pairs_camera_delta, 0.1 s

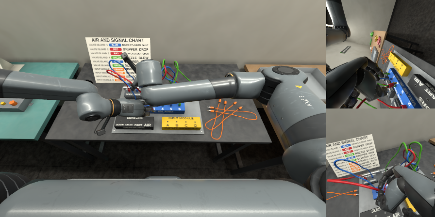R -125 -97 580, -65 36 67, 48 -49 73, 0, tips 18 35 108, 24 52 109, 6 45 63, -14 43 56. L -96 8 582, 15 -6 99, -99 -3 15, 26, tips 17 -26 123, 25 -68 125, 6 -69 124, -15 -69 121. Base. Head 0 57. Camera 715, 0 -54 -84

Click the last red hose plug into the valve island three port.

R: position x=+0 y=+0 z=+0 rotation rx=+0.0 ry=+0.0 rz=-0.1 thumb thumb_x=+1 thumb_y=+7 thumb_z=-4 index index_x=-1 index_y=-6 index_z=-4 middle middle_x=+0 middle_y=+0 middle_z=+0 ring ring_x=+0 ring_y=-1 ring_z=+1 | L: position x=+0 y=-1 z=+2 rotation rx=-3.3 ry=+1.2 rz=-1.0 grip=+1 thumb thumb_x=+0 thumb_y=+1 thumb_z=+0 index index_x=+0 index_y=+0 index_z=+0 middle middle_x=+0 middle_y=+0 middle_z=+0 ring ring_x=-1 ring_y=-1 ring_z=+0
